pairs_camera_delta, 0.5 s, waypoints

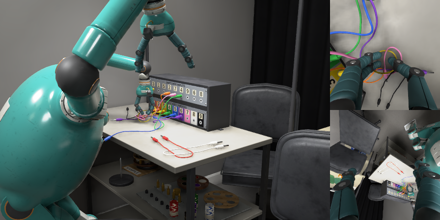R -3 -126 956, 16 84 52, -96 1 28, 126, tips 0 -75 146, 12 74 147, -12 74 147. L -106 10 1846, 0 97 24, -95 8 -30, 13, tips 0 15 145, 12 -15 147, -12 -15 146. Base. Camera 490, 0 -97 -23

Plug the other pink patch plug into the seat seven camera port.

R: position x=+0 y=+0 z=+0 | L: position x=-4 y=+20 z=+15 rotation rx=+0.0 ry=+0.2 rz=-0.1 grip=+2 thumb thumb_x=+0 thumb_y=+2 thumb_z=+1 index index_x=+0 index_y=-1 index_z=+1 middle middle_x=+0 middle_y=+0 middle_z=+1 | base forward=+0 left=+0 turn_left=+0.0
